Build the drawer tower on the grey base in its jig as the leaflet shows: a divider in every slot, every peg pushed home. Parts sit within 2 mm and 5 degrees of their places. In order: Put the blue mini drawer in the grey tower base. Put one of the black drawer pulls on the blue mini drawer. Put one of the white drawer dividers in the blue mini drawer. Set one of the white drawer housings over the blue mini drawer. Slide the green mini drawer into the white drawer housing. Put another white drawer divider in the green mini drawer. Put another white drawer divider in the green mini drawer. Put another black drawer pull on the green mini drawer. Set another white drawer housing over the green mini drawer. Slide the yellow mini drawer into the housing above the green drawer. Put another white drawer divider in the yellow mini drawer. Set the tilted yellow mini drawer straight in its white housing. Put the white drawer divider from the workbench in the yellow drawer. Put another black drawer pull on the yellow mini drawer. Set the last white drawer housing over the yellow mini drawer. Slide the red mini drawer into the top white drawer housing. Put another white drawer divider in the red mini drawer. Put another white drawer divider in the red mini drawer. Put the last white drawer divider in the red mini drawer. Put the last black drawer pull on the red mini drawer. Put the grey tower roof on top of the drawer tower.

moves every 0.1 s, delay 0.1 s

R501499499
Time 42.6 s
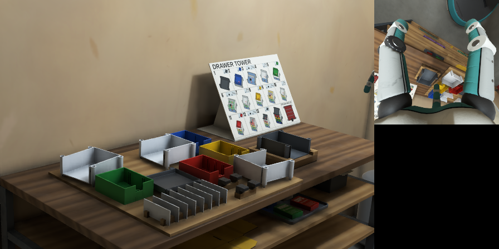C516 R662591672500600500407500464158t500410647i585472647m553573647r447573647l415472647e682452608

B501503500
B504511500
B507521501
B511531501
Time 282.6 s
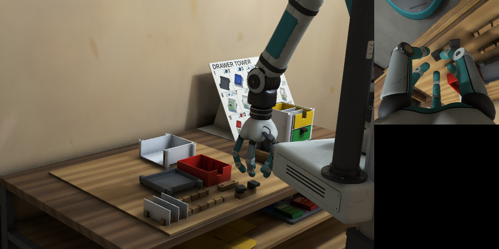C516 R555641629500600500430500571054t500464646i524492647m520528647r480528647l477492647e592493588

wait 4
R501505499500501500500
R501511498500502500500
R501516499500502500500
R502518499500502500500
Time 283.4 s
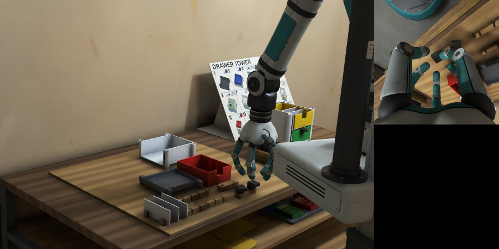C516 R555644629500600500431500572054t500464646i523492647m520528647r480528647l477492647e590494590

R502515499500502500500
R501509499
R501503499
hold
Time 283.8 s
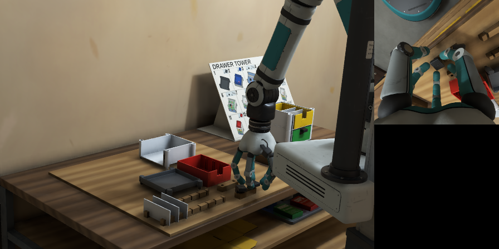C516 R555651629500600500433500574054t500464646i523492647m520528647r480528647l477492647e586497594

hold
Ri493502500l507502500
hold
Ri493502500l507502500
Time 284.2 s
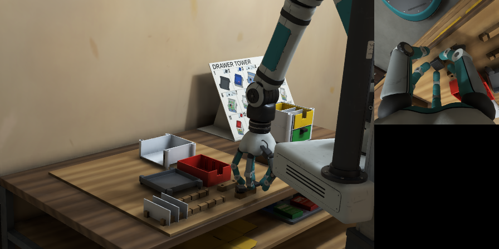C516 R555651629500600500433500574054t500464646i520493647m520528647r480528647l480493647e586497594

Ri493502500l507502500
Ri493502500l507502500
R501500500
Ri493502499l507502499
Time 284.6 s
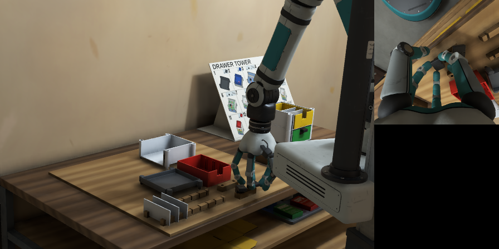C516 R556651629500600500433500574054t500464646i518494650m520528647r480528647l482494650e586497594

Ri493502499l507502499
Ri492502499
Ri490502497l510502497
hold
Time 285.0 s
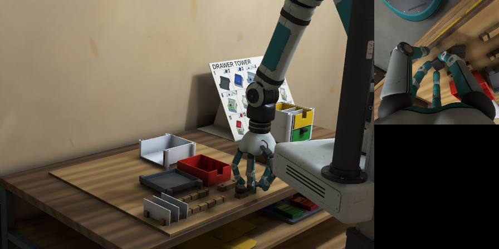C516 R556651629500600500433500574054t500464646i518495652m520528647r480528647l482495651e586497594

hold
R501490500
R501479500
R501466499
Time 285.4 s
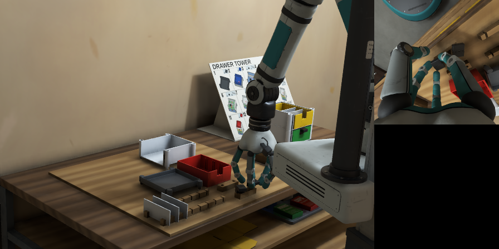C516 R555648629500600500433500574054t500464646i517496652m520528647r480528647l483495652e587497593

R502455500
R504451506501500499500
R506453513502499498500
R511461525502499497500
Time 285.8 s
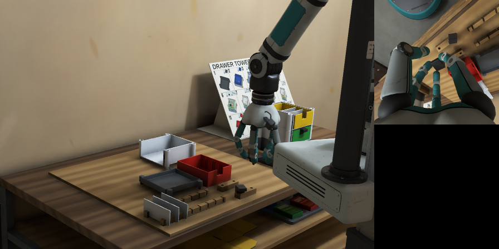C516 R556629631501600501433500574054t500464646i518496652m520528647r480528647l482496652e598490581

R516469536502500497500
R517474542503500497500
R518477543503499497500
R519479543503499496500
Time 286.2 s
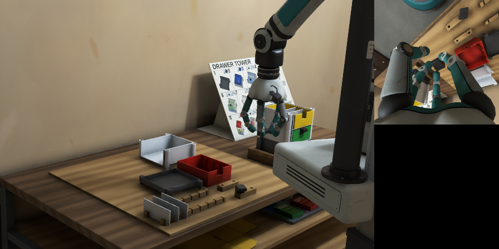C516 R563615647505600505432499573054t500464646i518496652m520528647r480528647l482496652e604488578

R519479543503500496500
R521480542503500497500
R524481541503499497500
R526484541503499497500
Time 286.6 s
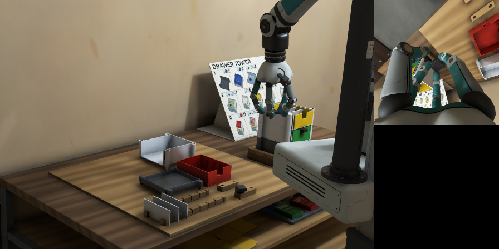C516 R571606666509599509431500573054t500464646i518496652m520528647r480528647l482496652e604489583

R529487540503500497500
R533491539504500497500
R535494537504499497500
R537497534503499497500
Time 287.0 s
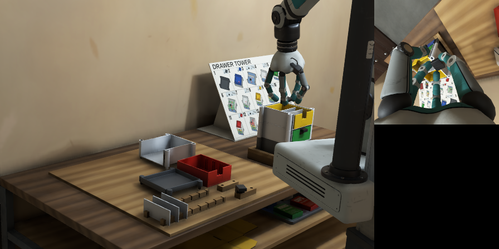C516 R584601685513598513431500572054t500464646i518496652m520528647r480528647l482496652e605491590

R536501532503500497500
R530510526503500498500
R521517517
R511517508501500499500
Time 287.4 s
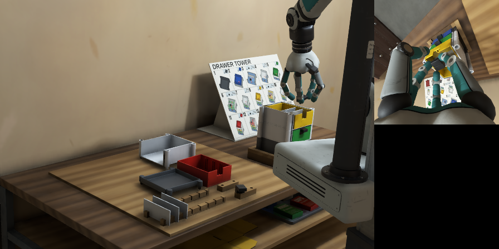C516 R599604698516597516430500572054t500464646i518496652m520528647r480528647l482496652e607494599

R504513503501500499500
R501507500
hold
hold
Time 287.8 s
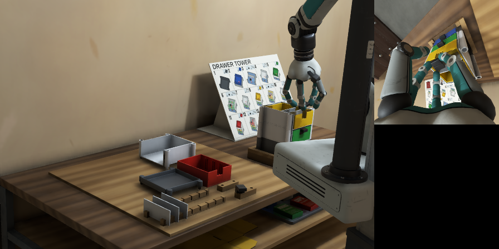C516 R600609700517597517430500572054t500464646i518496652m520528647r480528647l482496652e607496603

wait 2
R501500499500499500500
R503502499499498499500
R504504499498497499500
R503505499498498499500
